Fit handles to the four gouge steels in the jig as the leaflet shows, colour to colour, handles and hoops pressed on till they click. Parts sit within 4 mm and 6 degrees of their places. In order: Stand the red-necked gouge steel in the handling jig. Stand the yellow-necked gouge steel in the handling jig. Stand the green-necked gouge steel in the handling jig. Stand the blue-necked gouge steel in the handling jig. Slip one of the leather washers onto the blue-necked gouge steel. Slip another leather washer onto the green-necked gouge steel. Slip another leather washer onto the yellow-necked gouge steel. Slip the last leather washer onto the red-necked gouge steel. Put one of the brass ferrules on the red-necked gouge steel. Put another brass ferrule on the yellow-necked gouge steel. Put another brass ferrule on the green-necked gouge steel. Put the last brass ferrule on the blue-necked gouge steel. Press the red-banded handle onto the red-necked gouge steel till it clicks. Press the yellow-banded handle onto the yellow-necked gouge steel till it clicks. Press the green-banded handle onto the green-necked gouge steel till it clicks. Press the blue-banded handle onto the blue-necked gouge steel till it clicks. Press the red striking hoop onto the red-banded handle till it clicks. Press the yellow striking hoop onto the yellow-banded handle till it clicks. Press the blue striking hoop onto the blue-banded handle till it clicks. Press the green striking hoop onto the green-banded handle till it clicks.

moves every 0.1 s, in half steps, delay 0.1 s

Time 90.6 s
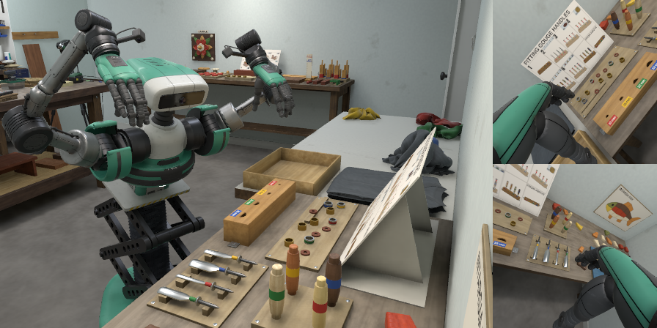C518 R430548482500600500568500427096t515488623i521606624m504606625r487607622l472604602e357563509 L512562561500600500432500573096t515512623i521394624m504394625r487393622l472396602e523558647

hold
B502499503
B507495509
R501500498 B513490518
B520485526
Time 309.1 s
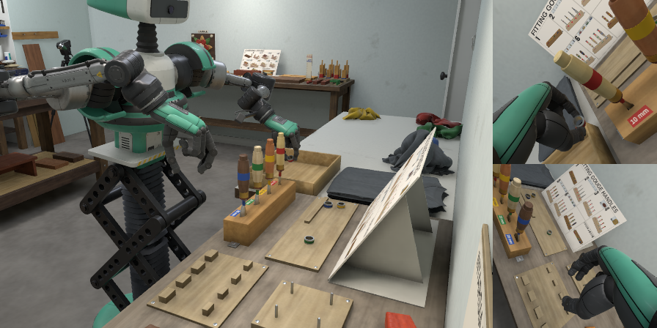C518 R467567448501600499599499514034t515522625i524571626m506571626r490541566l479539559e364534464 L533598561522597504419516557007t515469624i515438625m507456565r490458557l478458552e511557657

L556514422486512522500e515510454
L555526424486514522500e512514453
L554534425484514521500e509516449
L553540429484512521500
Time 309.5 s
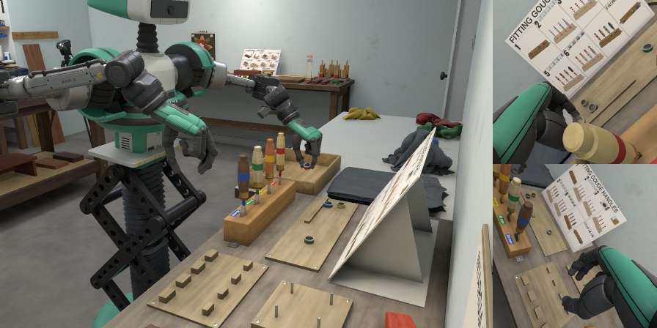C518 R467566448501600499599499514034t515522625i524571626m506571626r490541566l479539559e364534465 L544601543505600494423508563007t515469624i515438625m507456565r490458557l478458552e514559646

L552548431486512522500
L551552433486512522500
L548560436487512520500
L543564442488512519500
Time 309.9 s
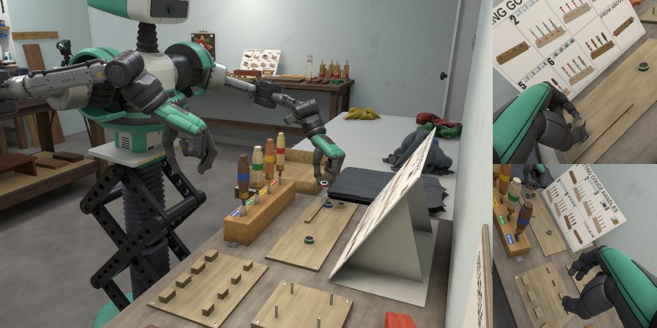C518 R467567448501600499599499514034t515522625i524571626m506571626r490541566l479539559e364534464 L554611528487598485428501570007t515469624i515438625m507456565r490458557l478458552e515564631

L532562457491508511500
L521552472496502505500
L510532487
hold
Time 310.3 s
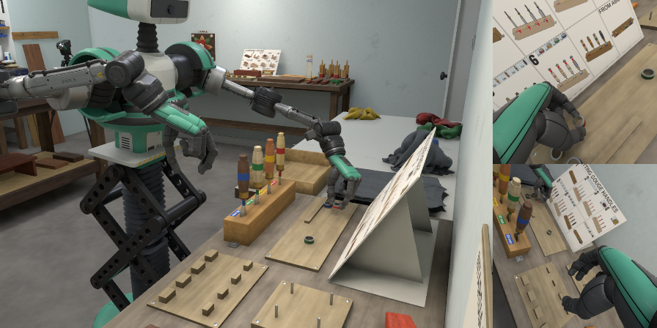C518 R467567448501600499599499514034t515522625i524571626m506571626r490541566l479539559e364534464 L560623520478596481432499573007t515469624i515438625m507456565r490458557l478458552e513568620

hold
hold
hold
hold
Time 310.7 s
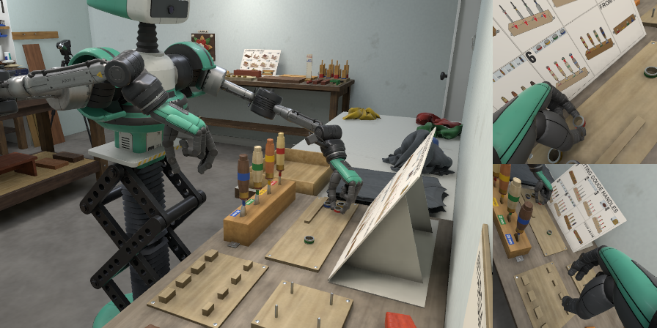C518 R467567448501600499599499514034t515522625i524571626m506571626r490541566l479539559e364534464 L560623520478596481432499573007t515469624i515438625m507456565r490458557l478458552e513568620

L499508502493500501500
L499512502490500502500
L499514502493500501500
L500510500
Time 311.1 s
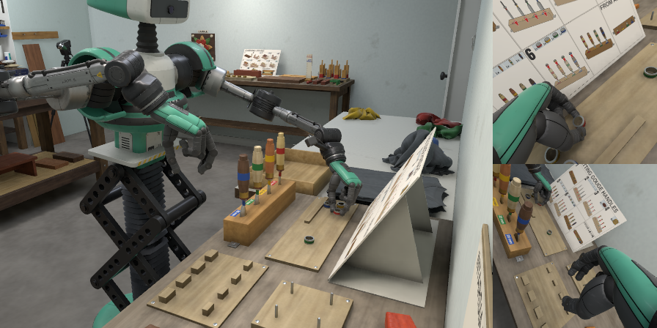C518 R467567448501600499599499514034t515522625i524571626m506571626r490541566l479539559e364534464 L560625520477595476432502573007t515469624i515438625m507456565r490458557l478458552e512570622

L502508501
hold
hold
L500504500
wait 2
L500502500t500496499i500503499
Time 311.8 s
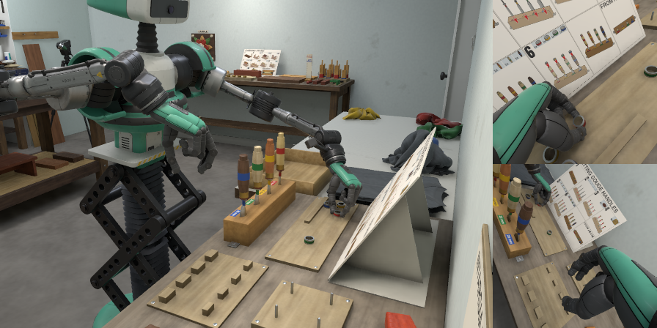C518 R467567448501600499599499514034t515522625i524571626m506571626r490541566l479539559e364534464 L560626520477594476432502573007t516469624i515438625m507456565r490458557l478458552e512570621

Lt500501500i500501500
L500500500i500499500
L500498500t500502500i500499500
L498488499503500497500t500503500i500498500
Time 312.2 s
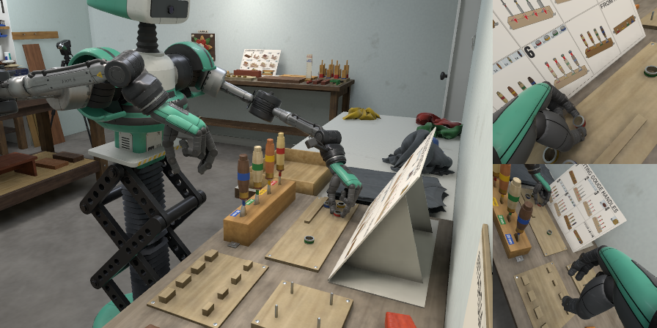C518 R467567448501600499599499514034t515522625i524571626m506571626r490541566l479539559e364534464 L560626520477594476432502573009t516470624i515436626m507456565r490458557l478458552e512570621

L496478498508500491500t500503500i500497500
L495470496518500484500t500506500i500493500m500501503r500500502l500501502e512470497
L493470495525500478500m500502504r500500504l501503503e514464489
L494470493527500473500m500502504r500501503l501502503
